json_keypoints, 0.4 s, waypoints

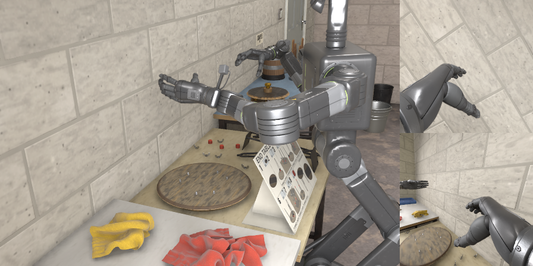R 247 -451 407, 42 66 -62, 82 3 58, 87, tips 15 -4 124, 21 98 126, 4 98 125, -12 99 122, -28 99 105. L 516 36 495, 36 -92 17, -93 -37 -5, 96, tips 15 12 123, 21 -106 124, 4 -106 125, -13 -107 122, -28 -104 102. Base. Camera 381 1360 818, 5 -93 -37, -100 -4 -4
{"right": {"points": [197.0, -530.4, 481.2, 203.1, -452.4, 375.6, 290.6, -449.2, 437.4], "thumb": [14.9, -4.3, 124.3], "index": [21.0, 98.0, 125.7], "middle": [4.1, 97.7, 125.3], "ring": [-12.4, 98.6, 121.7], "little": [-28.3, 98.8, 105.3]}, "left": {"points": [473.0, 146.0, 474.7, 462.2, 14.4, 492.5, 569.8, 57.5, 498.2], "thumb": [15.1, 12.0, 123.1], "index": [21.1, -105.6, 124.2], "middle": [4.0, -106.2, 125.3], "ring": [-12.5, -106.9, 121.5], "little": [-28.1, -104.4, 102.2]}, "base": [0.0, 0.0, 0.000]}

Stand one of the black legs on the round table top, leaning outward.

{"right": {"points": [171.0, -490.3, 432.6, 164.4, -467.8, 303.3, 245.2, -417.2, 352.5], "thumb": [15.1, -4.0, 124.3], "index": [21.0, 98.4, 125.5], "middle": [4.0, 97.0, 125.3], "ring": [-12.5, 98.4, 121.7], "little": [-28.2, 98.8, 105.7]}, "left": {"points": [473.0, 145.9, 474.7, 462.3, 14.3, 492.5, 569.9, 57.4, 498.2]}, "base": [0.1, 0.1, 0.000]}
